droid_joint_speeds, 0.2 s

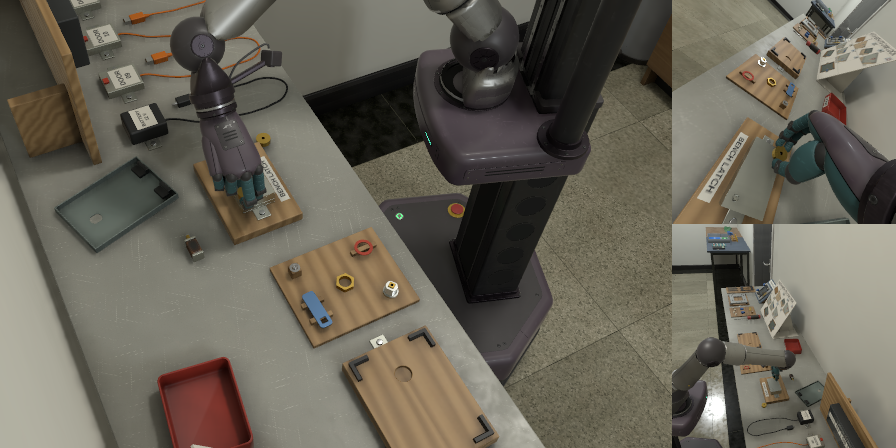R joints 16 39 43 87 13 61 -93, 491 217 62, -1 -1 -100, -30 95 0, 17, tips 15 30 124, 23 62 125, 6 62 125, -10 42 57, -22 41 52. Torso joints 590. Base. Camera 526 983 1013, -14 -58 -80, -99 16 6

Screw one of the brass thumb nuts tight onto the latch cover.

[-0.04, -0.69, -0.28, 0.86, 0.53, -1.46, 1.28, 0.97, 0.000, 0.000, 0.000, 0.000, 0.000, 0.000, 0.000, 0.000, 0.000, -0.005, 0.004, -0.005, 0.000, 0.000, 0.000, 0.000, 0.000, 0.000, 0.00]
